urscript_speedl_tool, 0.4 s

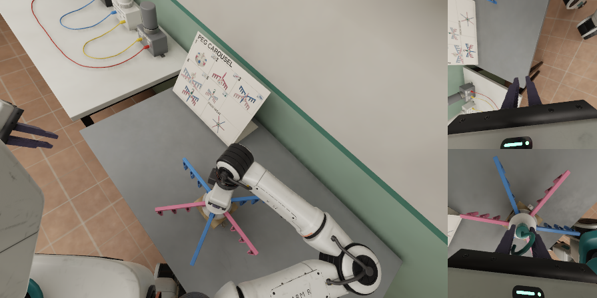R 81 657 195, 0 100 0, -35 0 -94, 38. L -411 582 317, 22 90 37, -39 43 -81, 19. Base. Camera 832, 13 86 49, 99 -14 0

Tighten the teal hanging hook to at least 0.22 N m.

speedl(in_tool([0.000, -0.001, 0.000, 0.01, 0.00, 0.11]), a=5) # right
rq_move(124) # right
speedl(in_tool([0.000, 0.000, 0.000, 0.00, 0.00, 0.00]), a=5) # left
rq_move(217) # left
set_base([0.000, 0.000, 0.000])
